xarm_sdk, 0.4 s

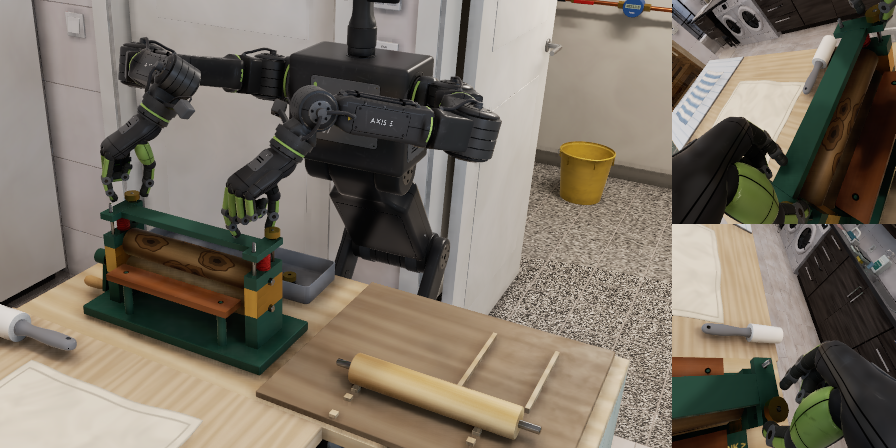R 592 -189 1076, 1 0 -100, 80 -61 0, 23, tips 15 20 124, 15 73 126, 6 43 74, -10 40 66, -22 39 59. L 607 79 1076, -1 1 -100, -79 61 1, 28, tips 17 -15 125, 15 -73 125, 6 -44 74, -10 -40 66, -21 -39 59. Base. Camera 1625 721 1648, -82 -39 -42, -44 90 3
right.set_servo_cartesian([591.5, -189.0, 1075.7, 179.7, -0.2, 52.7])
right.set_gripper_position(206)
right.move_thumb(15.1, 20.0, 124.0)
right.move_index(15.3, 73.5, 125.8)
right.move_middle(6.2, 43.1, 74.1)
right.move_ring(-9.7, 39.9, 65.9)
right.move_little(-21.6, 38.7, 59.5)
left.set_servo_cartesian([607.5, 78.5, 1075.8, 179.5, 0.0, -127.6])
left.set_gripper_position(251)
left.move_thumb(17.2, -15.3, 124.9)
left.move_index(14.9, -73.5, 125.1)
left.move_middle(6.4, -43.7, 74.0)
left.move_ring(-9.7, -40.3, 65.9)
left.move_little(-21.2, -38.5, 59.0)
base.move(0.0, 0.0, 0.0)

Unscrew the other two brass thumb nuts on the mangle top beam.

right.set_servo_cartesian([593.9, -208.2, 1074.7, 179.7, -0.2, 52.7])
right.set_gripper_position(205)
right.move_thumb(15.2, 19.9, 124.2)
right.move_index(15.1, 73.3, 125.8)
right.move_middle(6.2, 43.2, 74.3)
right.move_ring(-9.8, 39.8, 65.9)
right.move_little(-21.2, 39.2, 59.1)
left.set_servo_cartesian([629.8, 97.3, 1075.9, 179.8, 0.1, -127.5])
left.set_gripper_position(185)
left.move_thumb(14.0, -22.8, 123.8)
left.move_index(14.8, -73.4, 124.9)
left.move_middle(6.4, -43.9, 74.1)
left.move_ring(-9.7, -40.2, 65.7)
left.move_little(-20.7, -38.6, 58.9)
base.move(0.1, 0.0, 0.0)
